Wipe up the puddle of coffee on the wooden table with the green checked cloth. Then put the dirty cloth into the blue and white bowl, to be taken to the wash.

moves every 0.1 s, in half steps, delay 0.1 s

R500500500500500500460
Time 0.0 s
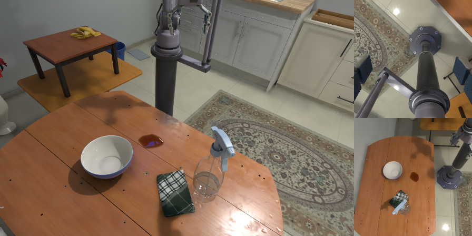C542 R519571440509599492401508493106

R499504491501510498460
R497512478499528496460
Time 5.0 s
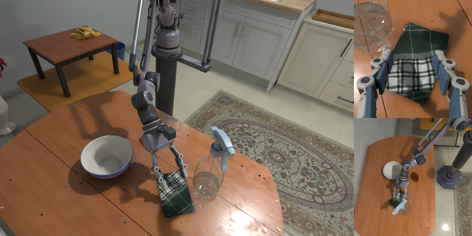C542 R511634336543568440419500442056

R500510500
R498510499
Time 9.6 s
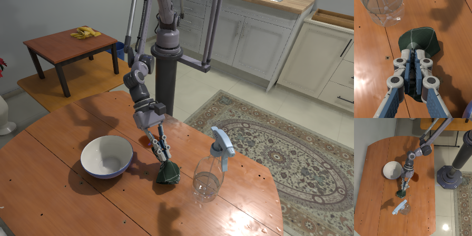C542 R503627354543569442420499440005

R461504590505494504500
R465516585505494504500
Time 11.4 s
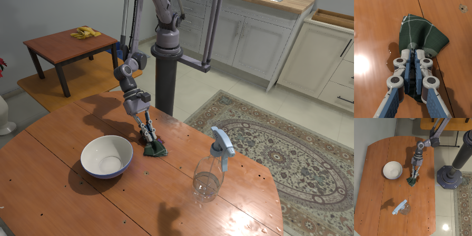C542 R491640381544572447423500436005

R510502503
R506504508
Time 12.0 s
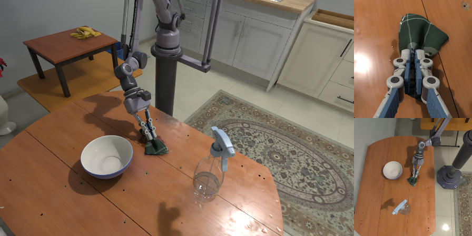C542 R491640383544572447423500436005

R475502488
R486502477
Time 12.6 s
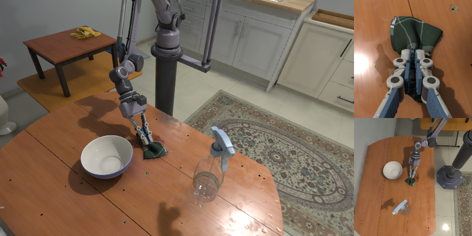C542 R489640377544572447423500436004

R547504504
R542504520
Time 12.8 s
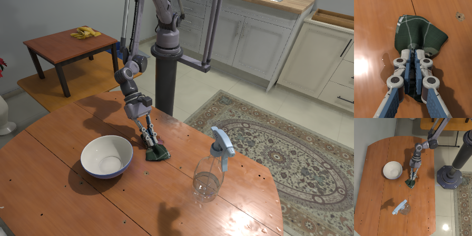C542 R492640377544572447423500436004

R534504532
R515504540
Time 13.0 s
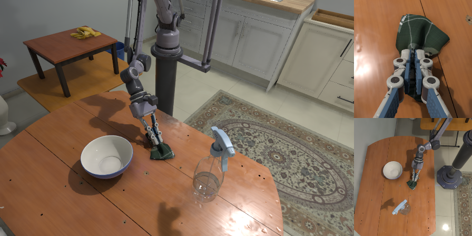C542 R497640379544572446423499436004

R494504544
R473504538
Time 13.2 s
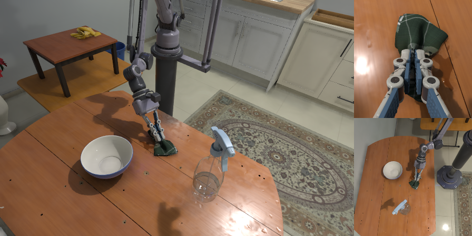C542 R498640382544572446423499436005

R462504528
R455504515
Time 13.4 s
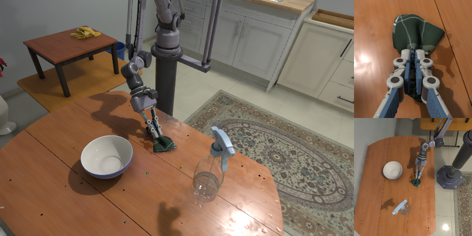C542 R495640387545572446423500436005

R450504505
R450504493
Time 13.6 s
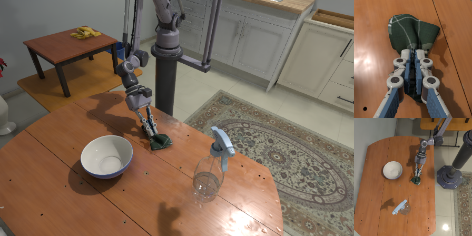C542 R490640388545572447423500436005

R454504481
R464504468
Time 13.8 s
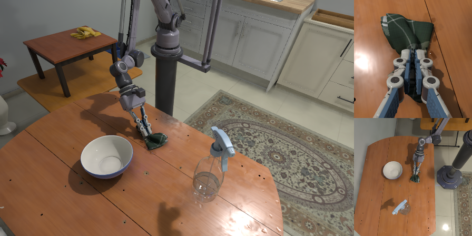C542 R486640388545572447423500436005

R477502459
R495504456
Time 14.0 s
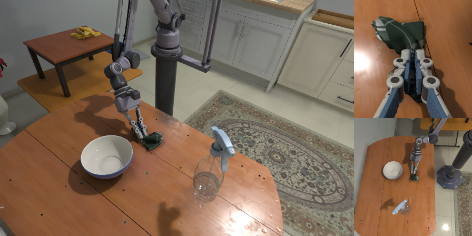C542 R482640384545572447424500435005

R514504456
R529504463
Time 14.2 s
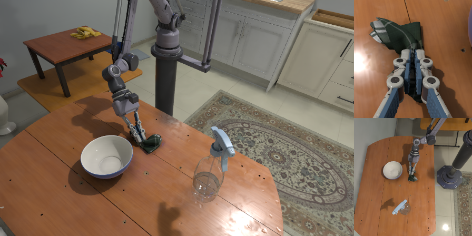C542 R482640379545572447423500436005

R540504473
R548504482
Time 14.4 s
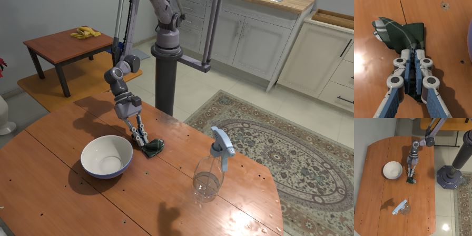C542 R485640375544572447423500436004

R551504491
R551504504
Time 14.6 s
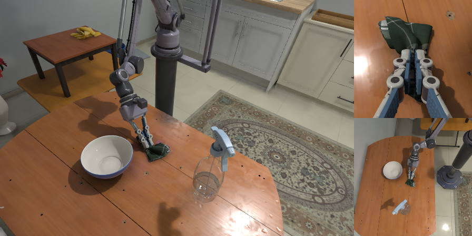C542 R490640374544572447423500436004

R548504513
R542504526
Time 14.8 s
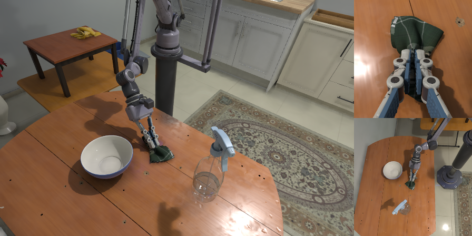C542 R495640375544572446423499436004

R535504536
R518504541
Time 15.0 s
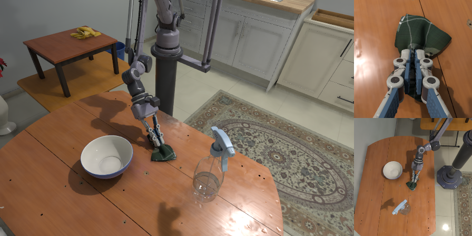C542 R499640378544572446423499436004

R499504544
R480504542
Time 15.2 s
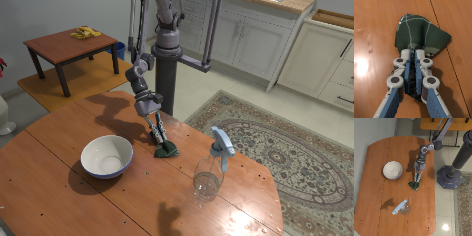C542 R500640382544572446423499436005

R466504533
R457504522
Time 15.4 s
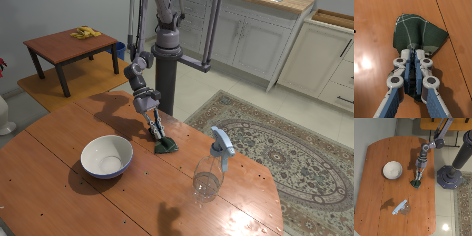C542 R497640386545572446423500436005

R452504514
R453504504
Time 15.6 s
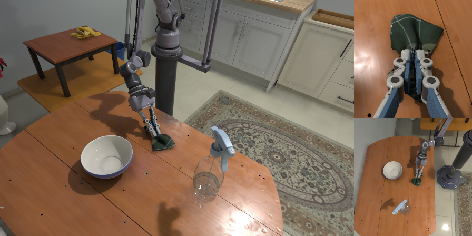C542 R493640388545572447423500436005

R455504496
R460504487
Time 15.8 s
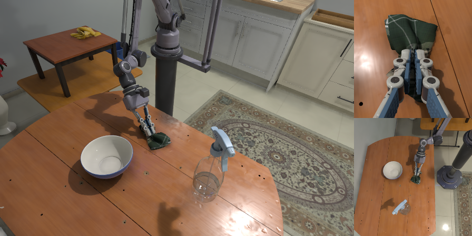C542 R489640388545572447423500436005

R467504483
R476504484
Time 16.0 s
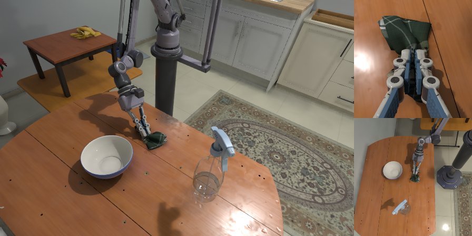C542 R485640387545572447423500436005

R482504484
hold
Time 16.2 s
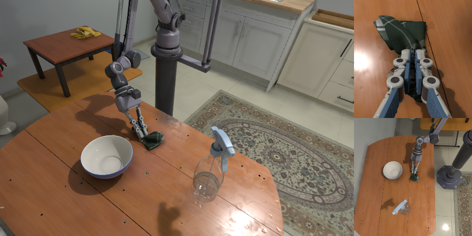C542 R482640385545572447424500436005

R495504494
hold
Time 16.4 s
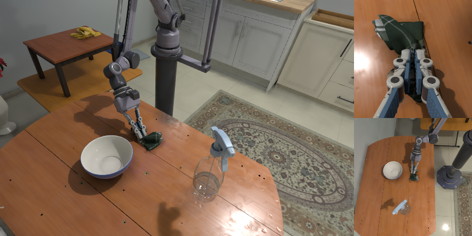C542 R482640385545572447424500436005

hold
hold
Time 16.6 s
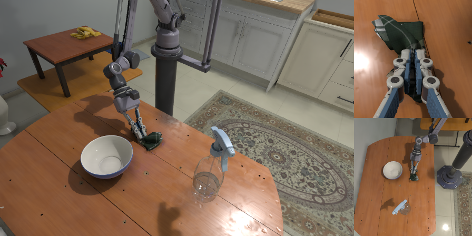C542 R482640385545572447424500436005

R495482494
R493464487
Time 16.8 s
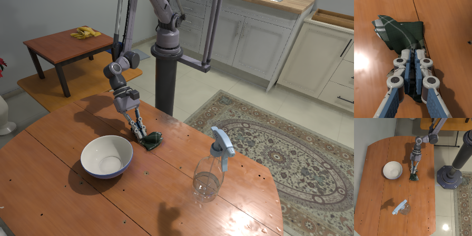C542 R482640384545572447423500436005

R493446481
R495430477
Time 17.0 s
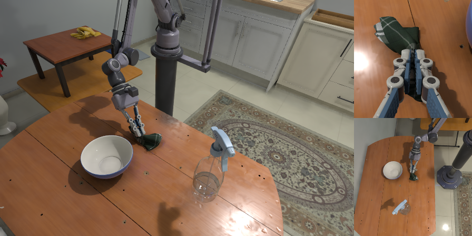C542 R481637383544573447423500436005

R497418470498504499500
R501410463498508499500
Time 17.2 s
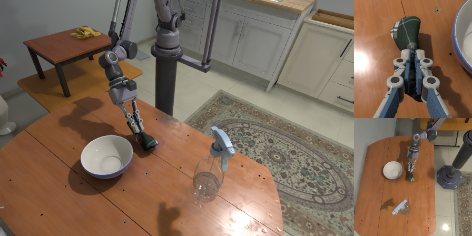C542 R480627380544573447423500436005

R503406459498514499500
R500410454498522499500
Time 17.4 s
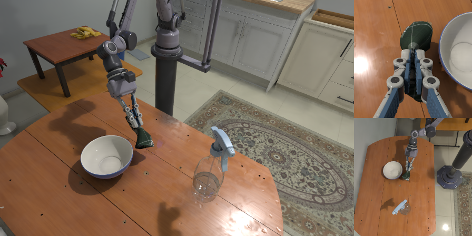C542 R480617376542573446421500439005

R482434450496528499500
R459466449494532498500
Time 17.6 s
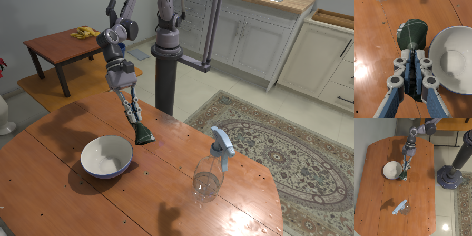C542 R480608370537573442416500446005

R441508454494530498500
R435540460496528499500
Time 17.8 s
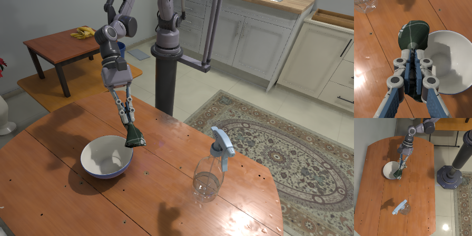C542 R475606365530571437410499457005

R443546461496524499500
R456538461498518499500
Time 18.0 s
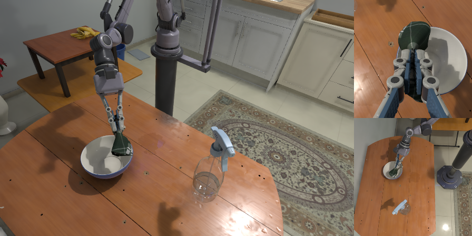C542 R468611360524570433406499466004

R467526464498512499500
R477518472498510499500
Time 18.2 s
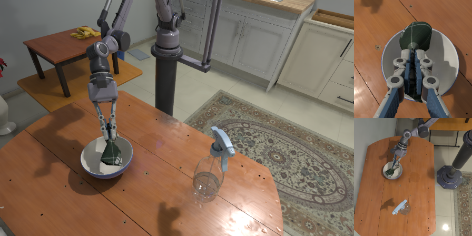C542 R463614356521570431404500471004

R490508486
hold
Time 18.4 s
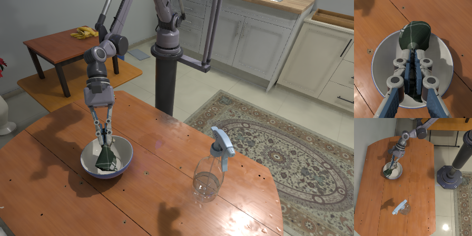C542 R461616353519569430403500474004

R500500500
hold
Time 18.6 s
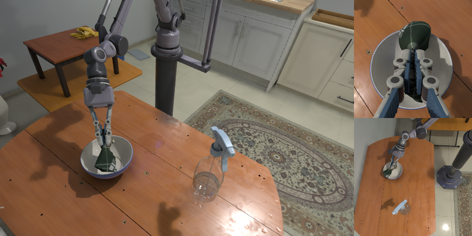C542 R461616353518569430403500474004

hold
hold
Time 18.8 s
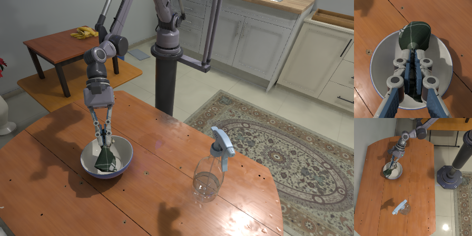C542 R461616353518569430403500474004

R499512502
R499524502
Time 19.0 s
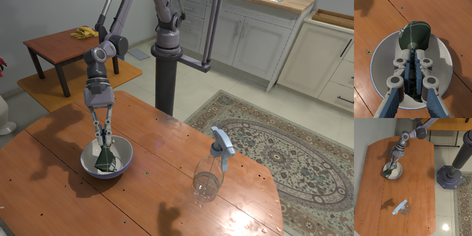C542 R461616353518569430403500474004

R499534504
R499540504
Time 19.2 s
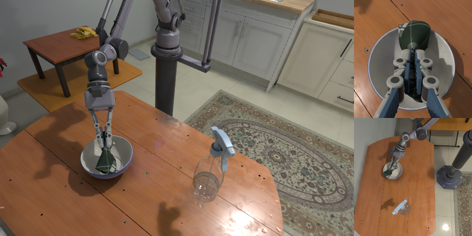C542 R461620353519569430403500474004

R499544504
R499546502
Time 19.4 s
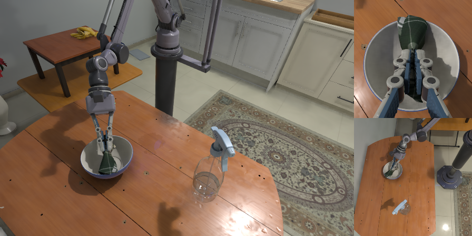C542 R461624354519569430403500474004

R499542502
R499536502
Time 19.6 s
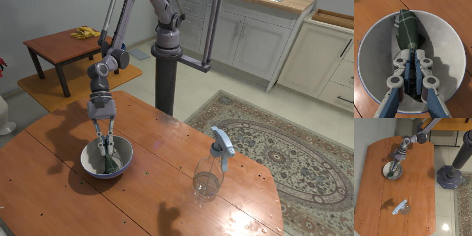C542 R461629354519569430403500474004

R499528502
R500520500500498500535
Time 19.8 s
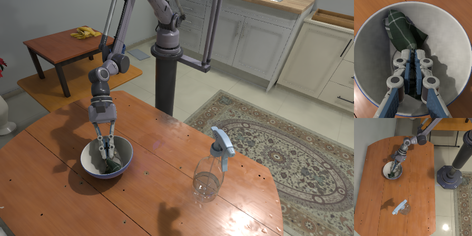C542 R461633354519569430403500474004

R498510499
hold
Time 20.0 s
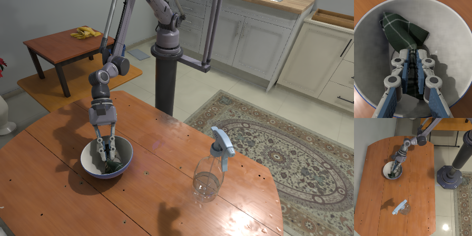C542 R461635354519569430404500473017

hold
R502498501
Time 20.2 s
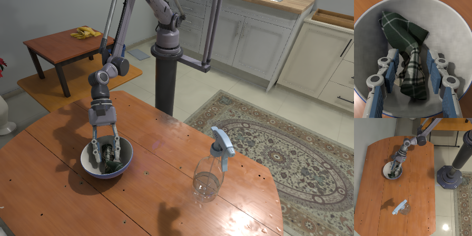C542 R461635354519569430404500473040

R501484504
R497466510
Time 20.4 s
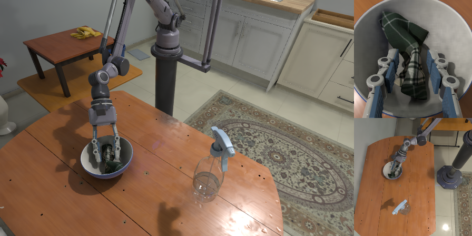C542 R461634354519569430404500473040

R495448517
R495432523500500500525
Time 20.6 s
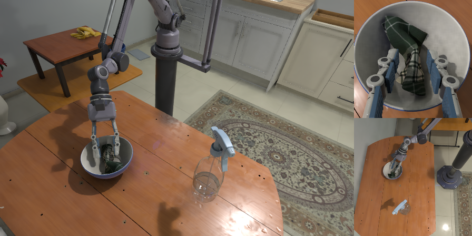C542 R460630356519569430404500473040

R491422535
R488418544500500500540
